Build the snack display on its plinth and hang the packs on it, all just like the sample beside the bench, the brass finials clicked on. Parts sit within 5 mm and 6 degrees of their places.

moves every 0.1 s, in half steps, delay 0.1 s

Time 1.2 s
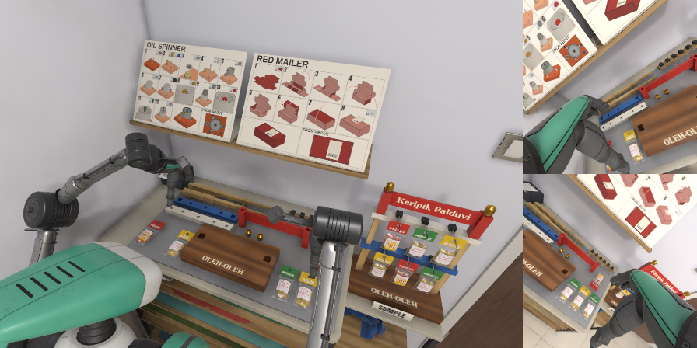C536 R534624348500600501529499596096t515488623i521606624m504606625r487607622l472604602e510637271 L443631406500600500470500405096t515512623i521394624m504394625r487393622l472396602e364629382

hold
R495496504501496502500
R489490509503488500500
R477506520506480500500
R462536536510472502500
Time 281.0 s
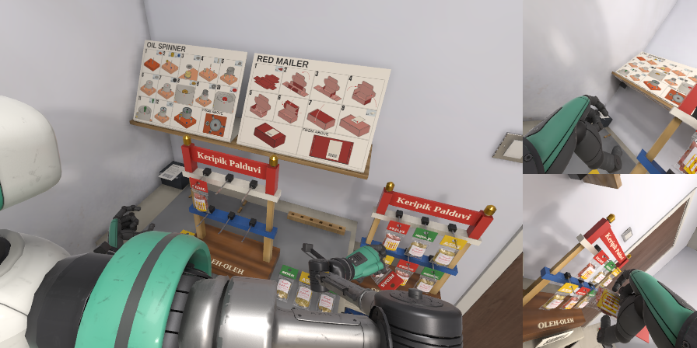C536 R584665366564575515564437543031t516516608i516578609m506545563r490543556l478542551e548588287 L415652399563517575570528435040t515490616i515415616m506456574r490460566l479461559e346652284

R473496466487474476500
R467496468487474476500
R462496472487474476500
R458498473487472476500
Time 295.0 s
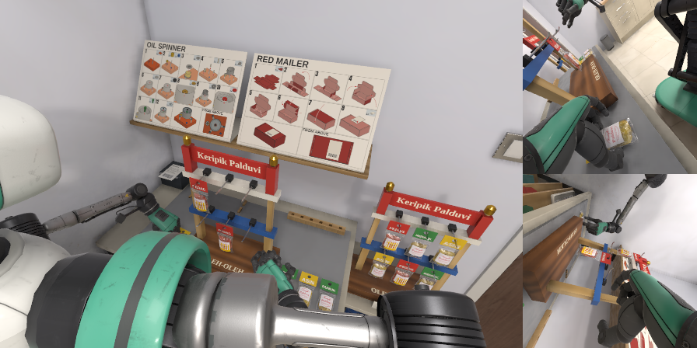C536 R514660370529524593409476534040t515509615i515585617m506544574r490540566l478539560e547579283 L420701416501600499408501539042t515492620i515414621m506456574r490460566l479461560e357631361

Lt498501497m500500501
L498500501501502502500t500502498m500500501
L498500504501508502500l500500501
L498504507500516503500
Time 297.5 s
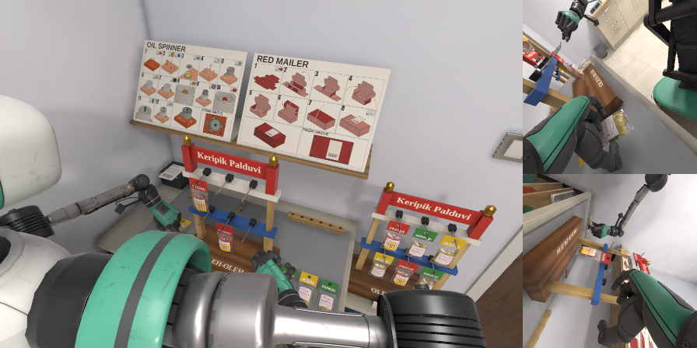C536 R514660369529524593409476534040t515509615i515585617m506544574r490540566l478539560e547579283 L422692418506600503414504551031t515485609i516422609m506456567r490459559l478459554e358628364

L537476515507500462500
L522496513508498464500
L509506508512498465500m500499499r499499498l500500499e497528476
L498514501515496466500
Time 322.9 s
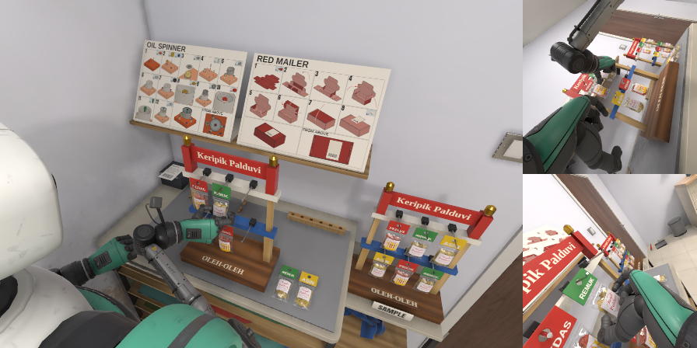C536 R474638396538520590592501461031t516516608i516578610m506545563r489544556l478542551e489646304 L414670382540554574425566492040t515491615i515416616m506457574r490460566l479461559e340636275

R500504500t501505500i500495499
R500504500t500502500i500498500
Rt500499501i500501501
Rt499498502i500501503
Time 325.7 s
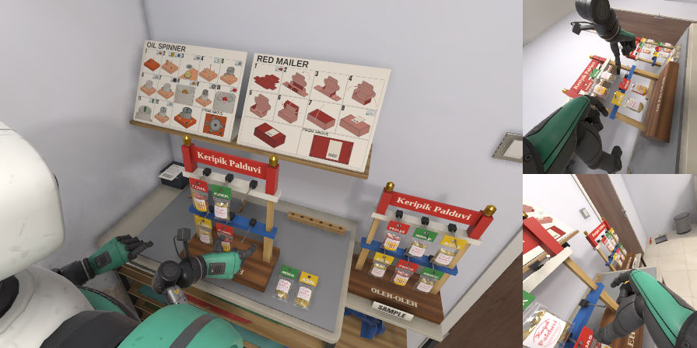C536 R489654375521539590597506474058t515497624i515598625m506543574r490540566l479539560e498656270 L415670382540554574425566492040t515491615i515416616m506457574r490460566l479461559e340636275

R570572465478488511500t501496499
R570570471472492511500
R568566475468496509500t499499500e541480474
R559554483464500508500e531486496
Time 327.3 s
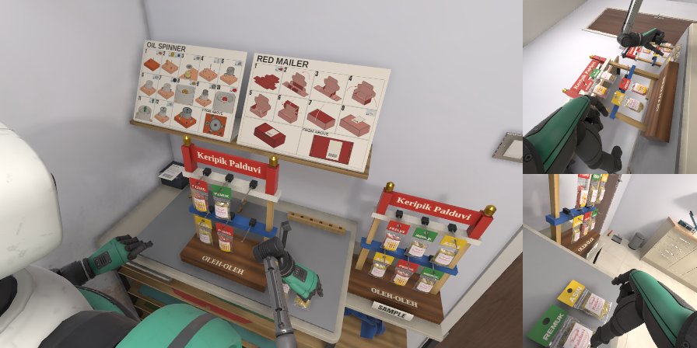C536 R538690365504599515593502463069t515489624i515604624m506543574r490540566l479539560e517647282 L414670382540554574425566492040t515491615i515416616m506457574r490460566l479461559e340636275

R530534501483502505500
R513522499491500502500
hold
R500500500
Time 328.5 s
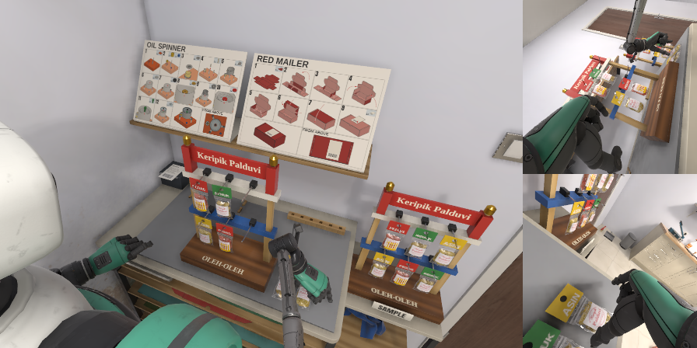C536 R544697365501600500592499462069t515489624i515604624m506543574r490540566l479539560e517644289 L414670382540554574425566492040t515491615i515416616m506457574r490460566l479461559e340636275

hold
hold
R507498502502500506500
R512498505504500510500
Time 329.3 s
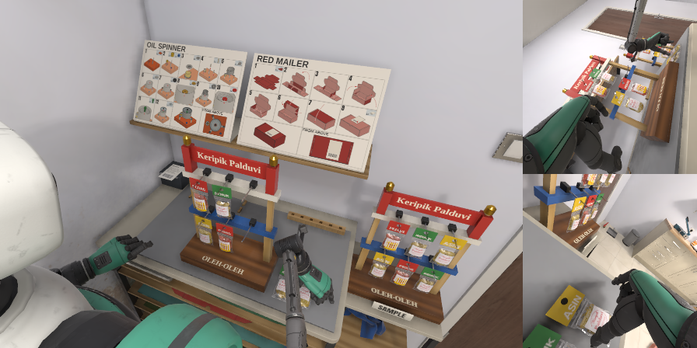C536 R546699366496600502592504462069t515489624i515604624m506543574r490540566l479539560e517644289 L414670382540554574425566492040t515491615i515416616m506457574r490460566l479461559e340636275

R512514495
R521504490t500503501i500497501
R523500490t500502501i500498501
R520496493t500507502i500494502m500500499r500500498l500500498
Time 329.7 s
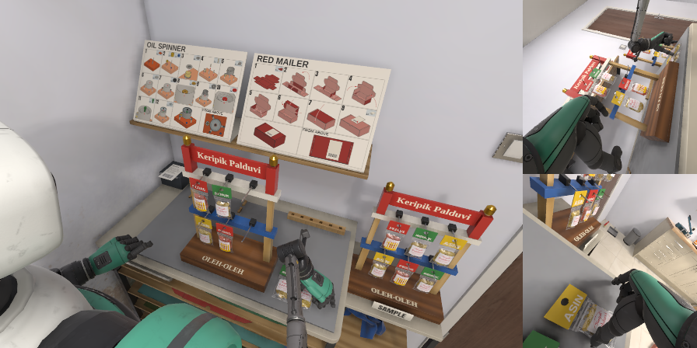C536 R548703365496600502592505462069t515490624i515603624m506543574r490540566l479539560e517644288 L414670382540554574425566492040t515491615i515416616m506457574r490460566l479461559e340636275

R509488498499500498500t500507502i500494502m500500497r500500497l500500497
R493482504t500508502i500493502l501500497
R479486510499500496500t500506501i500494501m500500497r500500497l501501497e501498507
R474496510498500494500t500496499i500504499m500500503r500500503l500500502e495498512
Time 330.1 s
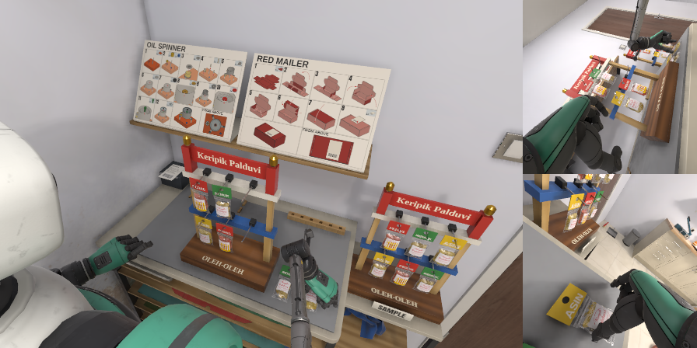C536 R550701364496600502592504462058t515497626i515596627m506544572r490540563l479539557e518644288 L414670382540554574425566492040t515491615i515416616m506457574r490460566l479461559e340636275

R474502510498500494500t500500498i500501498m500500503
R475502511499500496500t500504498i500499498
R484500506t500508498i500494497r500500501
R496498501499500498500t500508494i500492492
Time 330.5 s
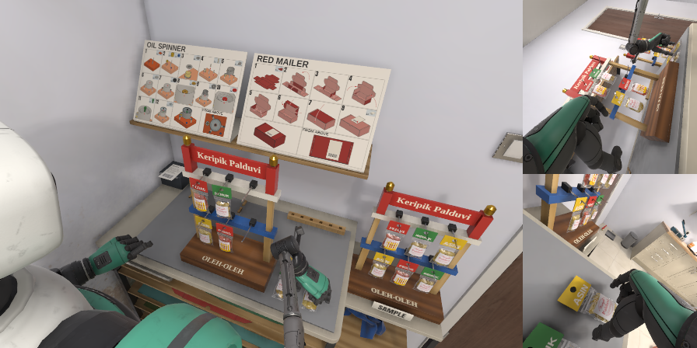C536 R545701366500600501592500462053t515500625i515593626m506543574r490540566l478539559e516644290 L414670382540554574425566492040t515491615i515416616m506457574r490460566l479461559e340636275

R500500500t500505494i500495493
Rt500503498i500499501
Rt500505500i500495499m500500499r500500498l501500499
R500500500500498500500t502500498i500499498m500500501r501500500l501500500
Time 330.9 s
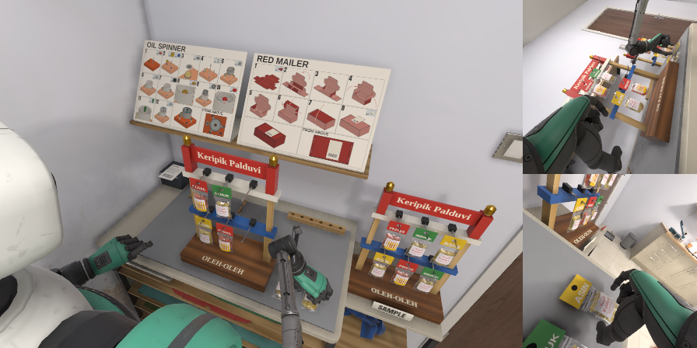C536 R544701366501600500592499462042t515508619i515586620m506544574r490540566l478539559e516644291 L414670382540554574425566492040t515491615i515416616m506457574r490460566l479461559e340636275

R502508499500496500500t500499497i500501496r500500501
R503518497501494502500t498498497i500503498m500500501r500500501l500500501
R502524499t499499499
R501524502t500502496i500497496
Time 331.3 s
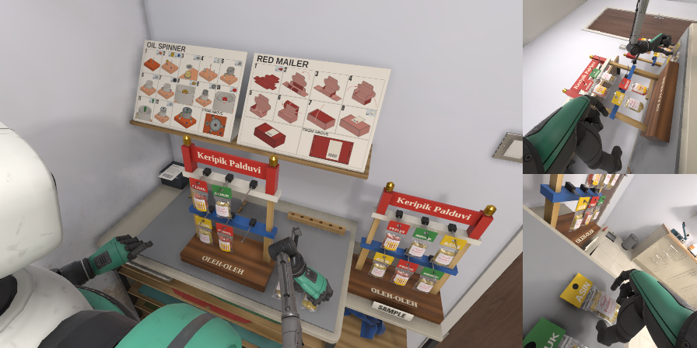C536 R545702366501600500593500464041t515508618i515585618m506543575r490540566l479539559e516644290 L414670382540554574425566492040t515491615i515416616m506457574r490460566l479461559e340636275

R500518500t501505492i500495492
R500512500
R500512500t500505494i500496494
R500510500t501504496i501496497
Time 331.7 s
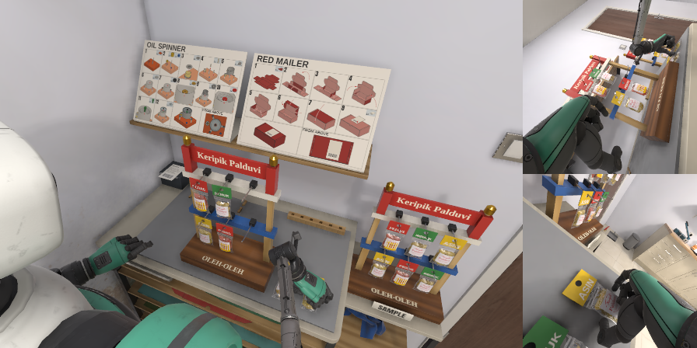C536 R545707366500600501594500465034t516513611i515580611m506543575r490540566l479539560e515645290 L414670382540554574425566492040t515491615i515416616m506457574r490460566l479461559e340636275

R500506500t500500501i500499500
Rt499502502i500496501m500500498r500500499l500500499
Ri500495501m500500497r500500497l500500497
Rt500503501m500500497
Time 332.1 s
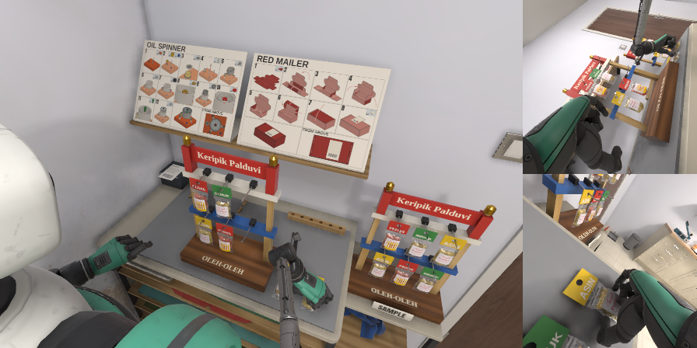C536 R545707367500600501594500465032t516514609i516579609m506544574r490540566l479539560e515645291 L414670381540554574425566492040t515491615i515416616m506457574r490460566l479461559e340636275

Rm500500497r500500497
Rm500500497r500500497l501501498
R499504498
R499484498m500500497r500501498l500501498
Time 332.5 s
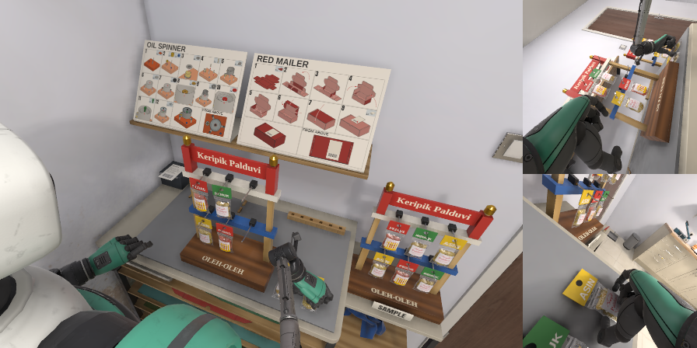C536 R545707367501600501593500465032t515514610i515579609m506544570r490540562l479539556e515645291 L414670381540554574425566492040t515491615i515416616m506457574r490460566l479461559e340636275

R500464497500498500500
R499452490510492499500t500503499r500501499
R493452480521484500500t500504499i500497499m500500499r500501498l500500499
R486458475528480499500t500505499m500501498l500501498
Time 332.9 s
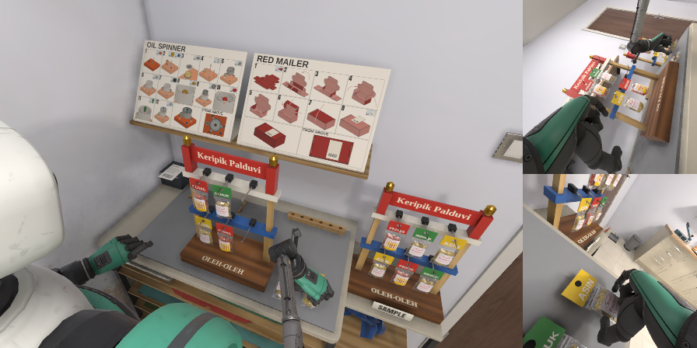C536 R545701366501600504594501467030t516515610i516577610m506544567r490541560l478540555e517645287 L414670382540554574425566492040t515491615i515416616m506457574r490460566l479461559e340636275

R479464476530478501500t500506499i501495498r500501498e527500413
R472468480531480502500m500501497r499501498l500501498e524496415
R466470485534482502500r499501498
R461472489535486501500m500500498
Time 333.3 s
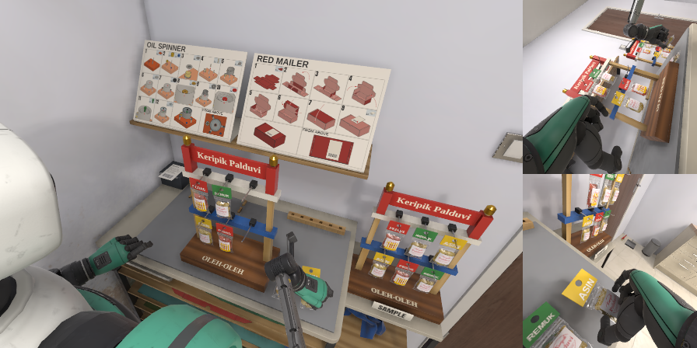C536 R540693362498597526598506483031t516515610i516577609m506545565r490542558l478541553e522646268 L414670381540554574425566493040t515491615i515416616m506457574r490460566l479461559e340636275

R457470493537490500500r500501498l501500499
R452468497537494500500
R449466499537496500500
R446464502538500498500
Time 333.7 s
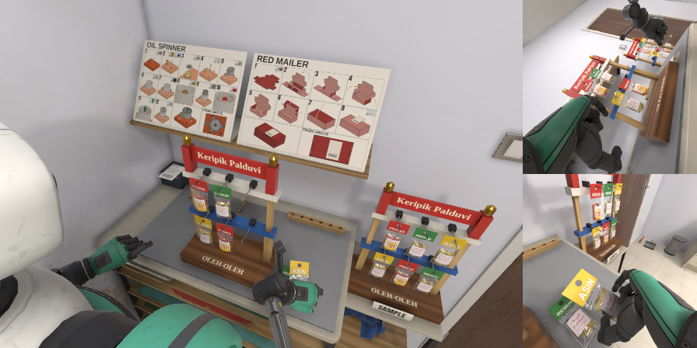C536 R531686361496586550599509493031t515515610i516577609m506545563r490543556l478542551e522645254 L414670382540554574425566492040t515491615i515416616m506457574r490460566l479461559e340636275

R443464508538502498500e475508471
R438460511537506497500e470512484
R437456513537508497500
R437452516536510495500
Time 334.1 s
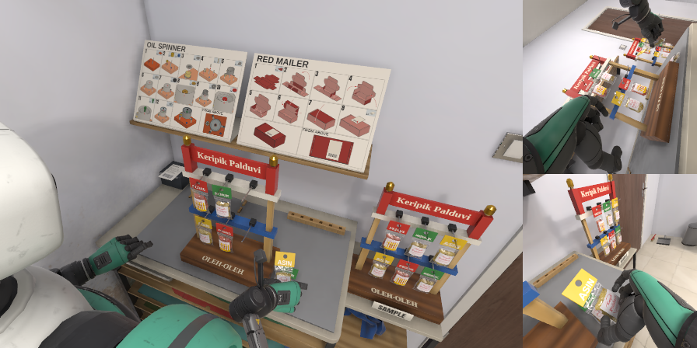C536 R519677363498569573599509494031t515515610i516577609m506545563r490543556l478542551e517647248 L414670382540554574425566492040t515491615i515416616m506457574r490460566l479461559e340636275

R435448517534514494500
R433440521533516492500e443530529
R433434524533518492500e442528540
R435428525532520491500e437526552
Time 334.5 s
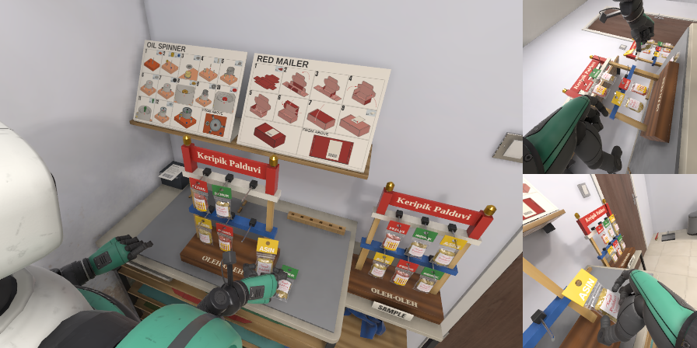C536 R505664367509548587599507486031t515515610i516577609m506545563r490543556l478542551e505652250 L414670381540554574425566492040t515491615i515416616m506457574r490460566l479461559e340636275

R437422528529522488500e432520565
R443418532525524486500e434514576
R451418535521522487500
R469438535516516488500
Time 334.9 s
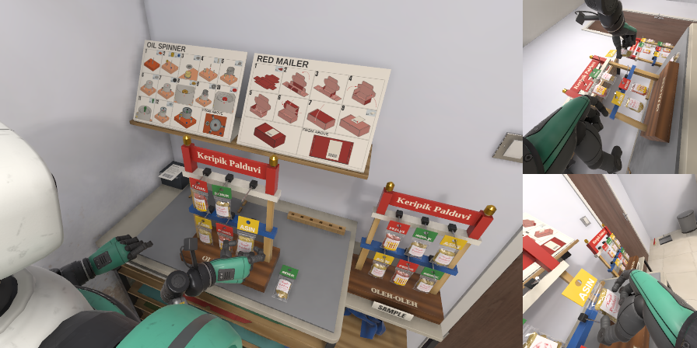C536 R492647373527527592596503471031t515515610i516577609m506545563r490543556l478542551e490657264 L414670382539554574425566492040t515491615i515416616m506457574r490460566l479461559e340636275

R488464532513512491500
R499484520
hold
hold
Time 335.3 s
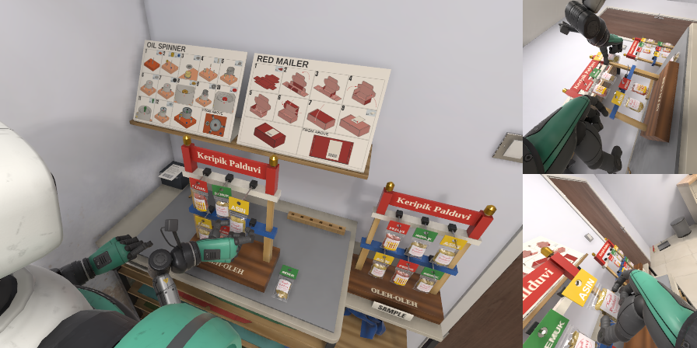C536 R488637380537516591593500462031t515515610i516577609m506545563r490543556l478542551e484657275 L414670382540554574425566492040t515491615i515416616m506457574r490460566l479461559e340636275

hold
hold
hold
hold
R501502502
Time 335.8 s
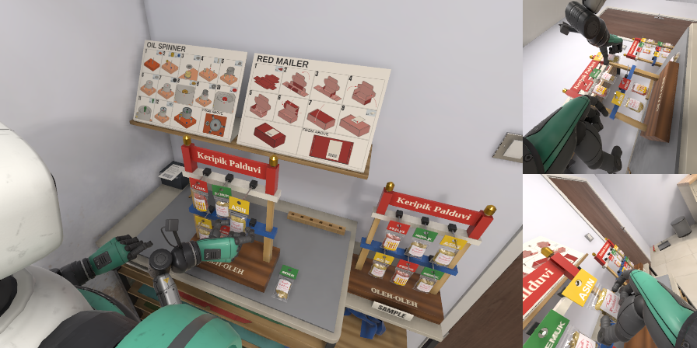C536 R488637380537516591593500463031t515515610i516577609m506545563r490543556l478542551e484657275 L414670382540554574425566492040t515491615i515416616m506457574r490460566l479461559e340636275

hold
hold
hold
R502496496498498501500
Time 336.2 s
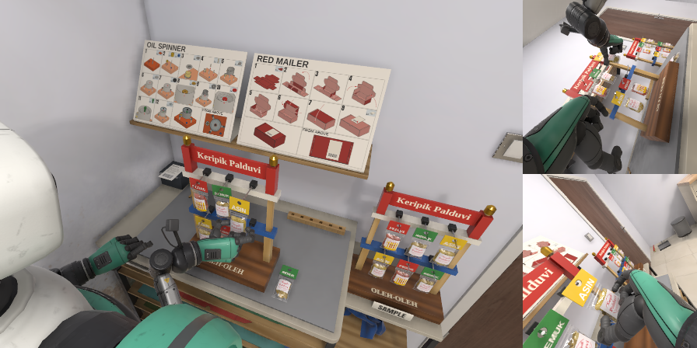C536 R488637380537516592593500463031t515515610i516577609m506545563r490543556l478542551e484657275 L414670382540554574425566492040t515491615i515416616m506457574r490460566l479461559e340636275

R502494493498494501500t501506499i500495500
R504496499498496501500
R505500509
R506502516
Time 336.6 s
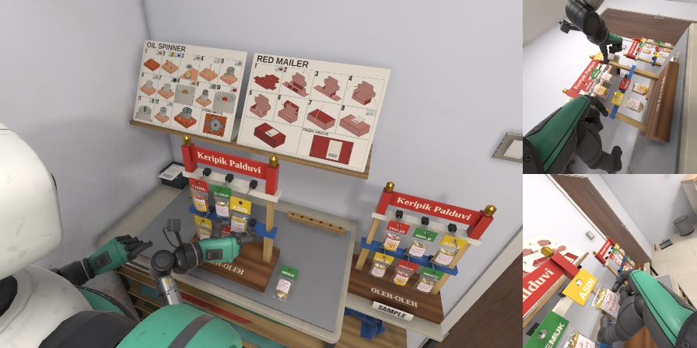C536 R489637380535518592594500465030t516516610i516578610m506545563r490543556l478542551e485657274 L414670381540554574425566492040t515491615i515416616m506457574r490460566l479461559e340636275

R507504517
R509504519
R507502520
R508502522
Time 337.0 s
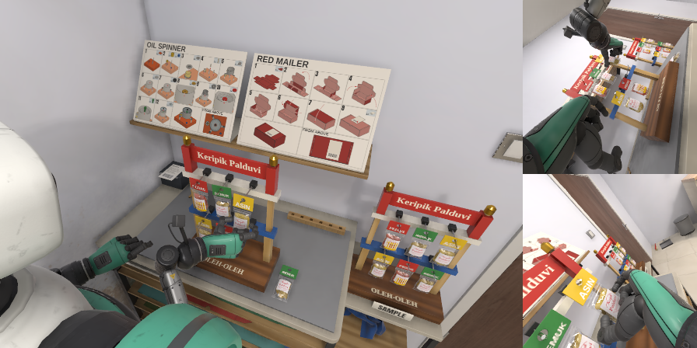C536 R490638384535518592594500465030t516516610i516578610m506545563r490543556l478542551e485656276 L414670382540554574425566492040t515491615i515416616m506457574r490460566l479461559e340636275

R510502521
R506500516
R505500512
hold
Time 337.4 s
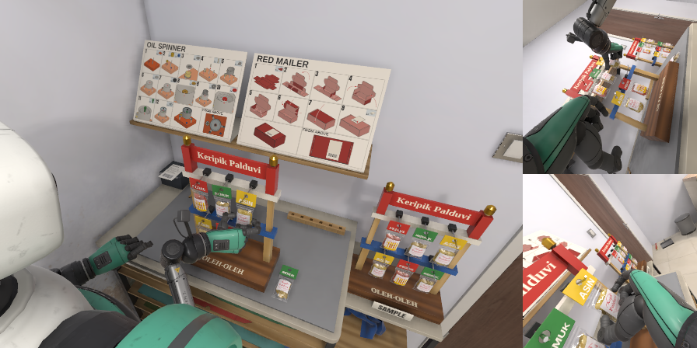C536 R492638388535518592594501465030t516516610i516578610m506545563r490543556l478542551e485656280 L414670382540554574425566492040t515491615i515416616m506457574r490460566l479461559e340636275

hold
hold
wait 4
R499500498499500498500
R497502497497502497500
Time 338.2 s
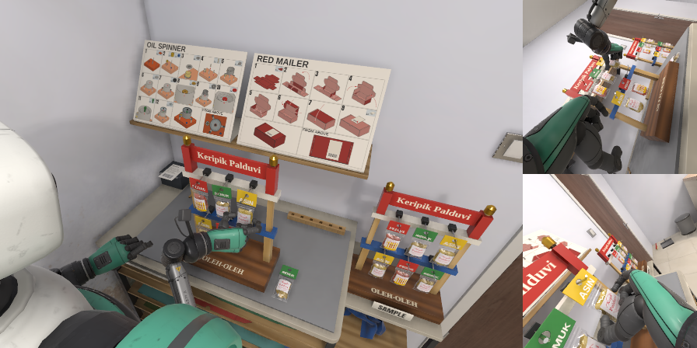C536 R492638388535518592594500465030t516516610i516578610m506545563r490543556l478542551e485656280 L414670382540554574425566492040t515491615i515416616m506457574r490460566l479461559e340636275

R499504498496502498500
R498506501t500504499i500496498
Rt500501500i500499500
Rt500500501i500500501
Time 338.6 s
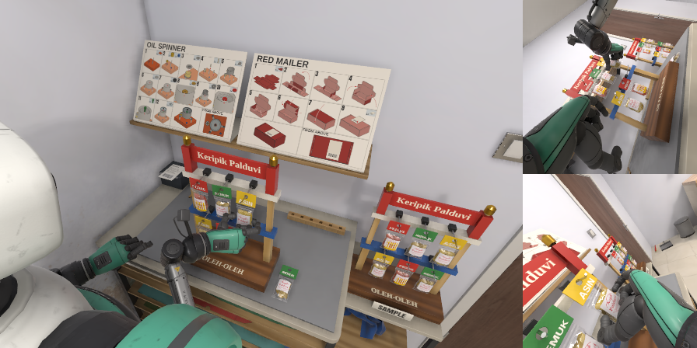C536 R492639388536519591593499464030t516516610i516578610m506545563r490543556l478542551e484656280 L414670382540554574425566492040t515491615i515416616m506457574r490460566l479461559e340636275

Rt500499503i500501503
Rt500498504i500502504
Rt500497505i500503505m500500501r500500501
Rt500497503i500504504m500499505r500499502l501498503
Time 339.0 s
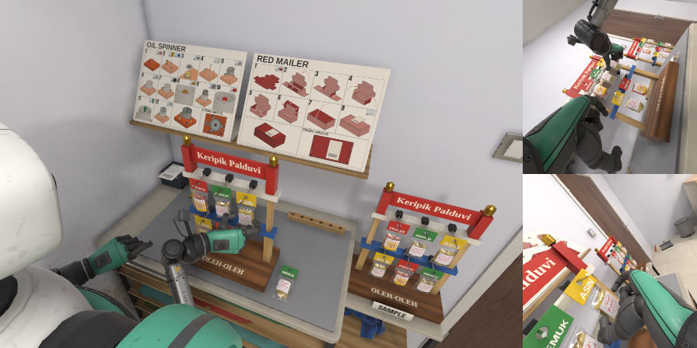C536 R492639388536519591593499464033t516514613i515580614m506545563r490543556l478542551e484656280 L414670382540554574425566492040t515491615i515416616m506457574r490460566l479461559e340636275

Rt500496502i500504502m500498507r500498506l500498505
Ri500503501m500499507r500499504l500499504
Rt499497501m500500506r500497504l500499502
Rr500498504l500500502
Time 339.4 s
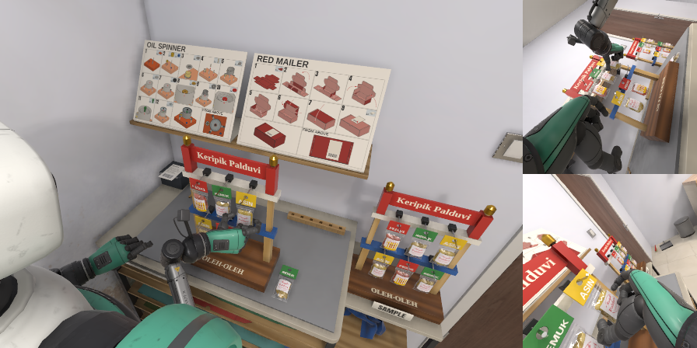C536 R492639388536519591593499464038t516510616i515584617m506543571r490541561l478540555e484656280 L414670382540554574425566492040t515491615i515416616m506457574r490460566l479461559e340636275

hold
Rm500500501
Rr500501501l501500502
Rr500501501
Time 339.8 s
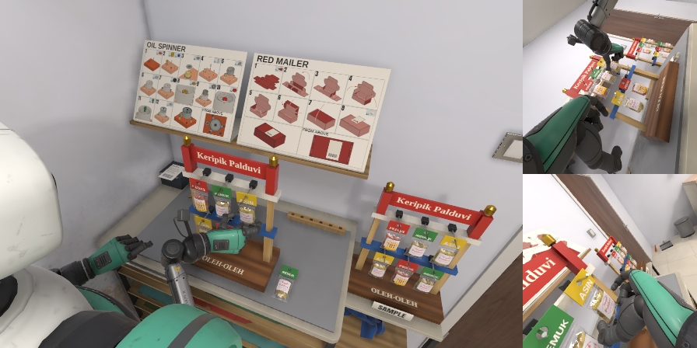C536 R492639388536519591593499464040t515509617i515584617m506543574r490539564l478540557e484656280 L414670382540554574425566492040t515491615i515416616m506457574r490460566l479461559e340636275

Rr500501501
Rl500500501
Rr500500501
hold
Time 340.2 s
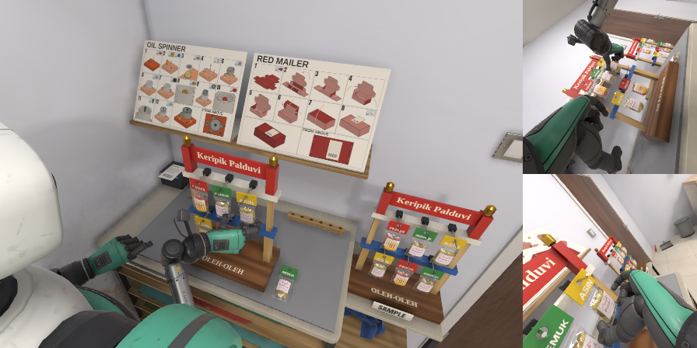C536 R492639388536519591593499464040t515509617i515584617m506543574r490540566l479539559e484656280 L414670382540554574425566492040t515491615i515416616m506457574r490460566l479461559e340636275

hold
hold
hold
R494492484503500497500
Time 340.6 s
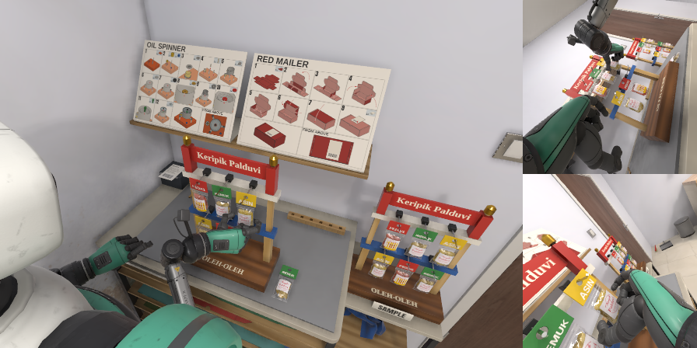C536 R492639388536519591593499464040t515509617i515584617m506543574r490540566l478539559e484656280 L414670382540554574425566492040t515491615i515416616m506457574r490460566l479461559e340636275

R489484472507500496500t500502496i500497496
R489476475512500495500t501508490i501492490
R493470483517502495500t501508495i500496498e513500497
R495468488520502493500t500504500i500497500m500500499r500500499l500500499
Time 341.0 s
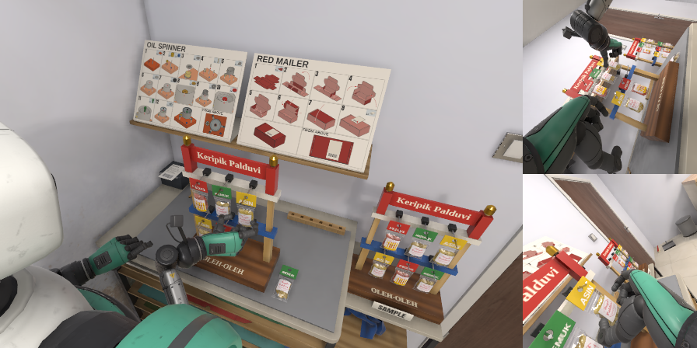C536 R490635383536512592593498464032t516514610i516578611m506543574r490540566l478539559e485656277 L414670381540554574425566492040t515491615i515416616m506457574r490460566l479461559e340636275

R498468494522502492500t500501497i500498497m500500501r500500499l500500501
R500468500520502493500t500501496i500498495r499500500
R502470506520500493500i500499496m500500501r500500501
R506470516520500493500t501502499i501498499
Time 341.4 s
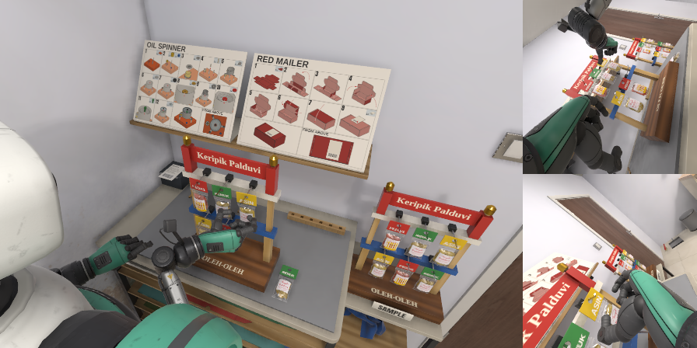C536 R490627382538496593593499462028t516517607i516576608m506543575r490540566l478539560e487656278 L414670382540554574425566492040t515491615i515416616m506457574r490460566l479461559e340636275

R510474523517502493500t500501500i500496499m500500499r500500499l501500499
R514482531t500501500i500499500r500500499l501500500
R513490533
R510494526i500501500
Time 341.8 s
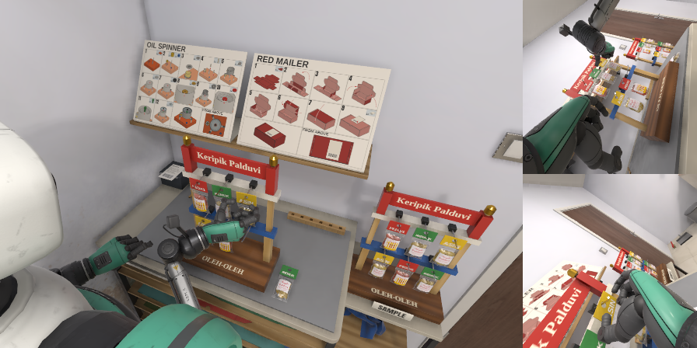C536 R492622388538485591592499461025t516519607i516574608m506543574r490540566l479539560e489655284 L414670382540554574425566492040t515491615i515416616m506457574r490460566l479461559e340636275

R508498515m500500501
hold
R500498500
hold
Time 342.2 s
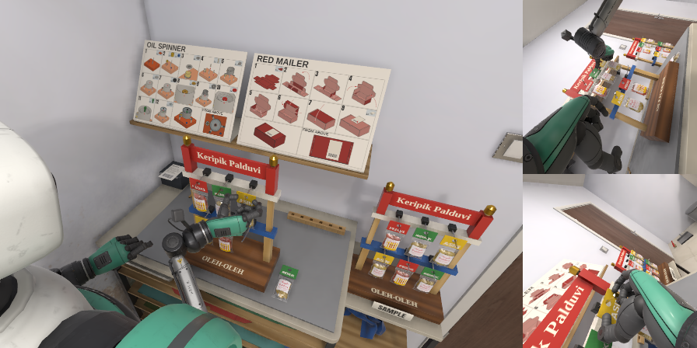C536 R493622391538485591592499461025t516519607i516575607m506543575r490540566l479539560e489654286 L414670382540554574425566492040t515491615i515416616m506457574r490460566l479461559e340636275

hold
hold
R498502494
R495502488503500500500
